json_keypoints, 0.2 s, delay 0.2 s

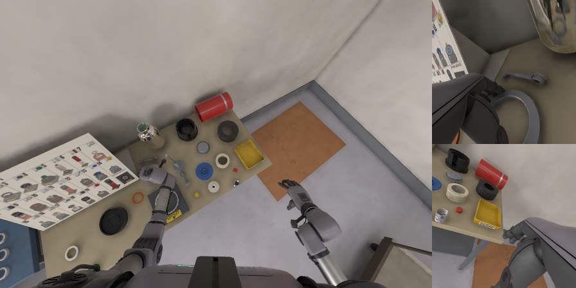R 230 -339 173, 0 0 -100, 99 15 0, 96, tips 15 -12 123, 26 105 124, 5 106 125, -16 106 122, -40 102 103. L 351 397 13, 1 2 -100, -23 -97 -2, 96, tips 15 22 119, 26 -108 123, 5 -109 124, -16 -104 121, -39 -100 104. Base. Camera 215 1 924, 35 1 -94, 2 -100 0
{"right": {"points": [229.8, -339.6, 292.5, 172.7, -348.3, 172.4, 287.3, -330.6, 172.6], "thumb": [15.0, -12.1, 123.1], "index": [25.9, 105.4, 124.4], "middle": [5.0, 106.3, 125.3], "ring": [-16.1, 106.2, 121.7], "little": [-39.7, 102.0, 103.2]}, "left": {"points": [349.7, 394.8, 132.7, 337.2, 340.9, 11.4, 363.8, 453.8, 14.0], "thumb": [15.0, 21.5, 118.6], "index": [26.2, -108.0, 123.4], "middle": [5.0, -108.9, 124.4], "ring": [-16.0, -104.5, 121.4], "little": [-39.2, -99.5, 104.3]}, "base": [0.0, 0.0, 0.000]}

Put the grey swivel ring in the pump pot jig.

{"right": {"points": [229.7, -339.7, 292.6, 172.5, -348.4, 172.5, 287.2, -330.7, 172.7]}, "left": {"points": [349.1, 394.7, 134.2, 336.4, 340.7, 13.0, 363.0, 453.6, 15.5], "thumb": [14.9, 11.1, 121.4], "index": [26.2, -102.6, 124.4], "middle": [5.0, -104.5, 124.9], "ring": [-15.9, -101.2, 122.4], "little": [-39.3, -100.5, 104.0]}}
